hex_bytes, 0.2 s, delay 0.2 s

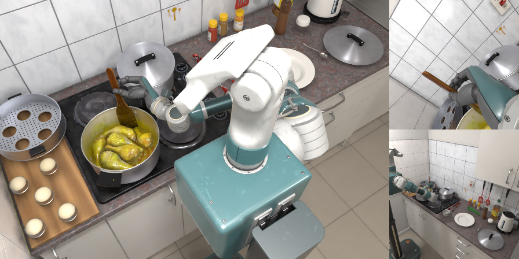R -248 837 745, -100 1 2, 1 -7 100, 2, tips 14 38 124, 23 55 124, 7 55 124, -10 43 56, -22 42 51. Base. Camera 1084, 0 82 57, 100 1 0

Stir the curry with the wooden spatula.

8067EE88896181F7FEFFF800800800800800800800800800800800800800800800800800800
